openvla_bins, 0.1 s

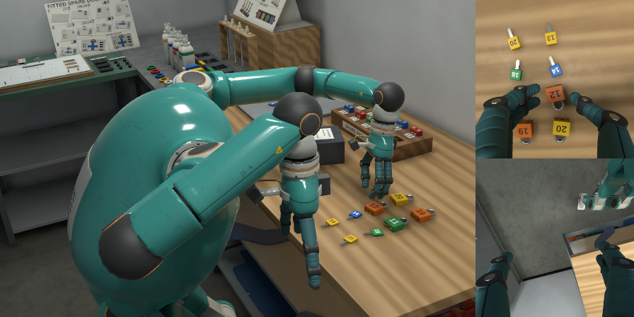R 104 149 948, 8 89 45, -15 -43 89, 126, tips 0 -75 146, 12 74 147, -12 74 147. L 334 73 1469, -10 93 35, -23 -37 90, 45, tips 0 31 146, 12 -30 147, -12 -30 147. Base. Camera 818, -8 -89 -45

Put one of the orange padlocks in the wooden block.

128 128 128 128 128 128 255 128 128 128 128 128 128 128 128 128 127 132 130 128 128 128 91 128 128 128 128 128 128 128 128 128 128 128 128
